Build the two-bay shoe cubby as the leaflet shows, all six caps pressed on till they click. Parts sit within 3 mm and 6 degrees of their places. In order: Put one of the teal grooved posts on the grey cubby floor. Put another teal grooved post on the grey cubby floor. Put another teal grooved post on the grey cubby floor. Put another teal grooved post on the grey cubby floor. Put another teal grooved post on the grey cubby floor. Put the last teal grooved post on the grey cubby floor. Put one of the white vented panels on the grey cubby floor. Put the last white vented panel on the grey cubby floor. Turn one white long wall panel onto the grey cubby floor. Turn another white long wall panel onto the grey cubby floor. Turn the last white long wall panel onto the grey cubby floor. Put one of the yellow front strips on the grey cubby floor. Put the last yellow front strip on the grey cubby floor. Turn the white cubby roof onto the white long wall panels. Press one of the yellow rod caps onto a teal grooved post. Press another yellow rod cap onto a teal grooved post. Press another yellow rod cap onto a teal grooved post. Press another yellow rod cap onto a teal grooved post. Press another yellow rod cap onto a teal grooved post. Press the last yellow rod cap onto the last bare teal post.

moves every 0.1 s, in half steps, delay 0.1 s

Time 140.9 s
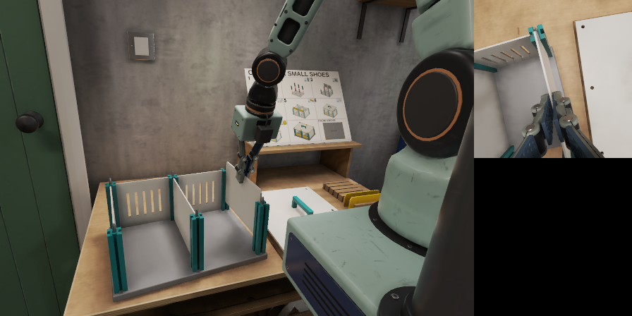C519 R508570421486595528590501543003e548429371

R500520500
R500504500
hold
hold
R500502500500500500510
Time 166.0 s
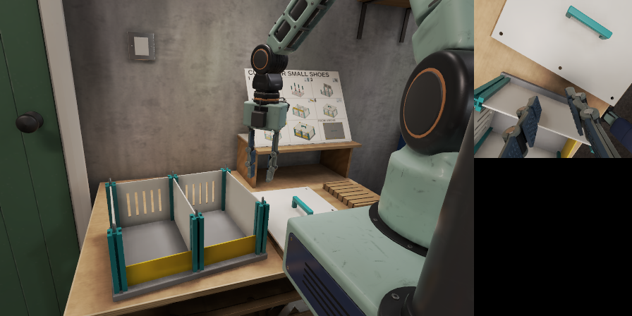C519 R521568431499600500592501462040e564437384

R538518528500466500500
R540520527500466500500
R545522523502464499500e538520518
R546524519502464499500
R551526515500464500500
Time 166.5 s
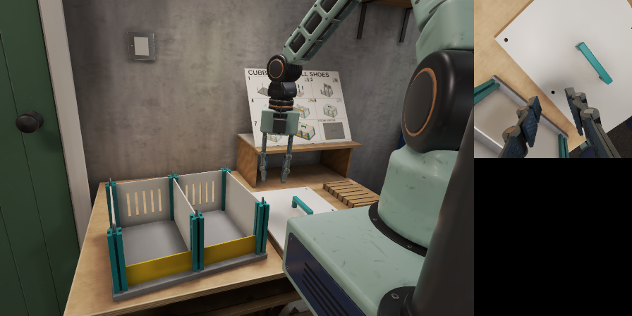C519 R534574438500600500600500498040e573443390

R553528511500466500500
R562534506502466499500
R565538501502468499500
R557534497500476500500
R543528493500484500500
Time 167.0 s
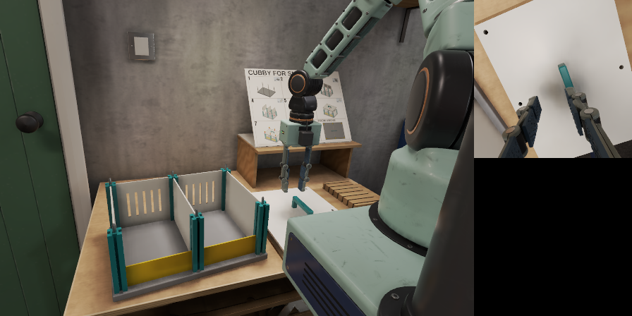C519 R550583440500600500596500528040e584448392

R522516495500492500500
R507504499
hold
hold
R502514499
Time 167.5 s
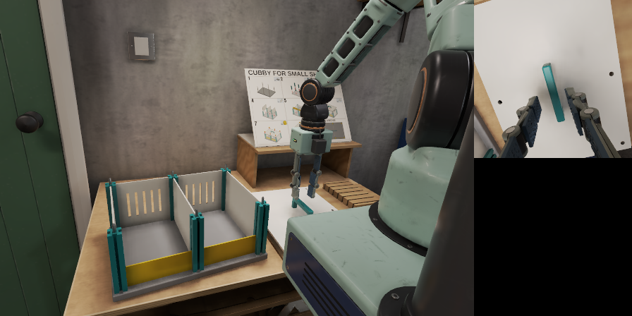C519 R553585439500600500595500531040e585449392

R503528497
R502536499
R500536500502500499500e497522518
R500536500
R499530498
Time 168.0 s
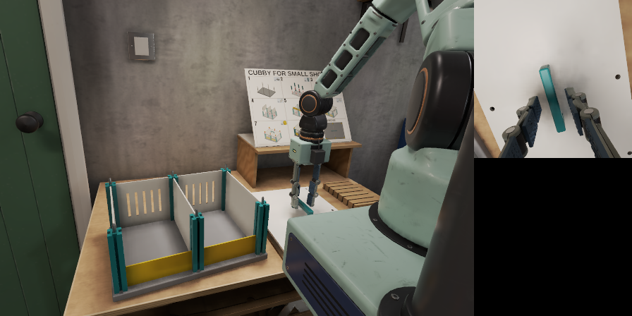C519 R553594439501600501595499531040e584454397

R500518500
hold
hold
R500498500500500500460
hold
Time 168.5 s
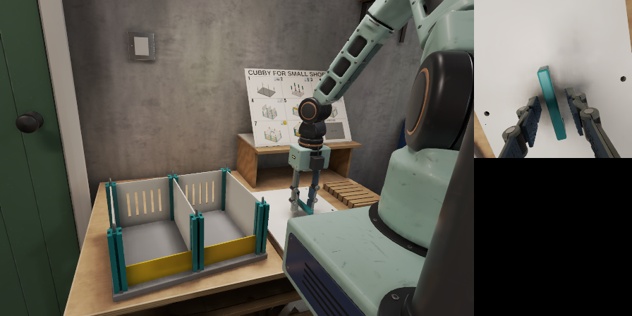C519 R553596439500600501595499531038e584455398

hold
hold
hold
hold
R500496500
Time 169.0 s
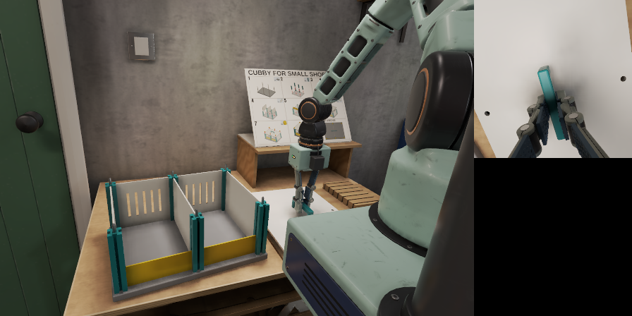C519 R553596439500600501595499531012e584455398

R500476500
R498448501
R500420500
R500400500
R499394498
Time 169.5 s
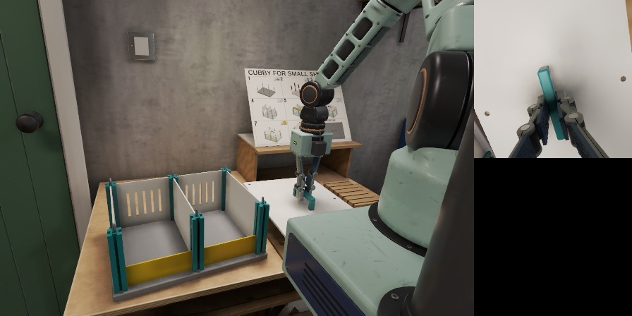C519 R553578439500600501595499531012e585446389

R493394498500502500500e506450444
R477402490500506500500
R458412483498514501500
R435430473498524501500
R424450469500530500500
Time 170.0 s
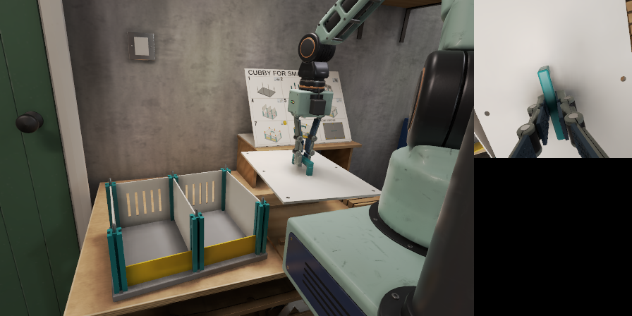C519 R545556435500600500598500521012e581433376

R424468469500532500500
R429480473500534500500e462488492
R436488475498534501500
R439492475498534501500
R441494475500534500500
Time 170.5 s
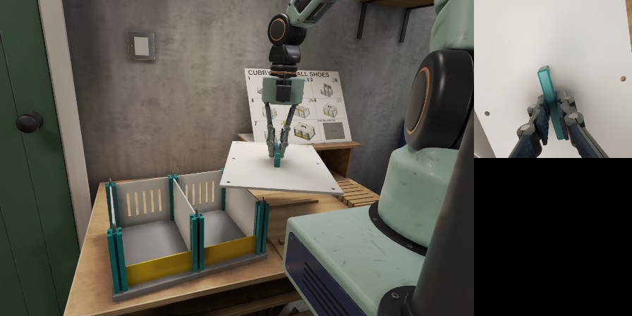C519 R525551428500600500599500487012e570429373

R443496477500534500500
R443500477501534502500
R444500478501532502500
R446500477498534501500
R444500478498534501500
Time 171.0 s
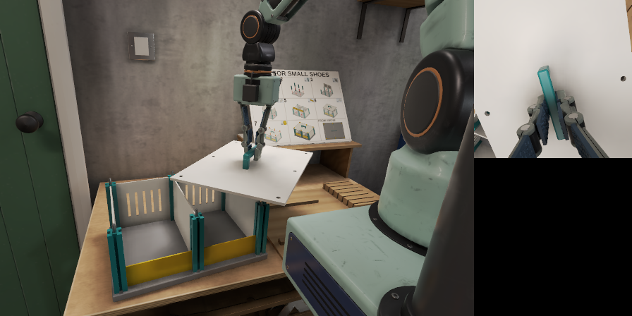C519 R510551421500600500589500455012e560429372

R446504477500534500500e471506505
R443504474501534502500
R440504474501534502500
R440504477500534500500
R436506475500534500500
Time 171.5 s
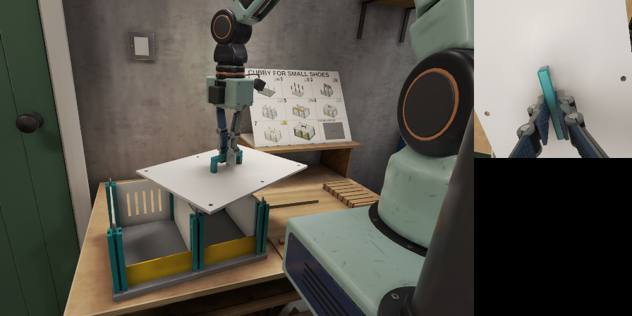C519 R494553415500600501570500428012e550430373

R432506473500534503500
R426504470501532502500
R425504468500530500500
R436504472500522500500e461514506
R454502481501514502500e475512505
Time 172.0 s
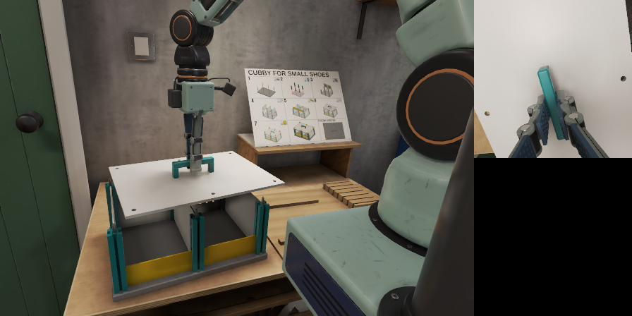C519 R475555407501600501546500411012e537434374

R474498490
R493496498500502503500
hold
hold
hold
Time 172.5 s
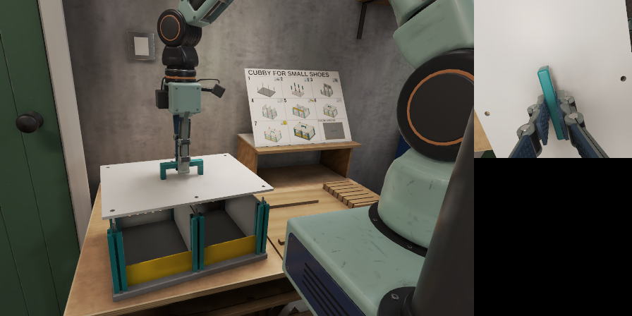C519 R471555406499600501543501410012e536434374

hold
R500498497
hold
R502498499499502498500
hold
R500498500500500500500
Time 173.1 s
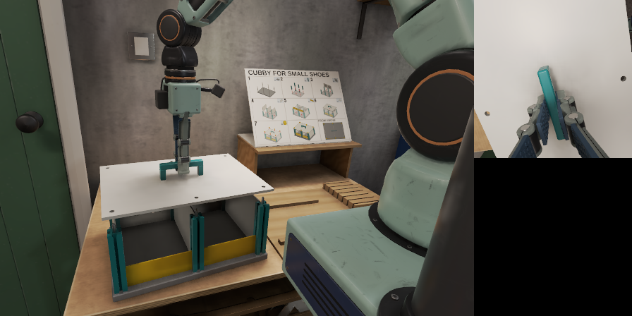C519 R472555406500600500542501409012e536435374

hold
R500502500
R498510501
R501518502
R501518502
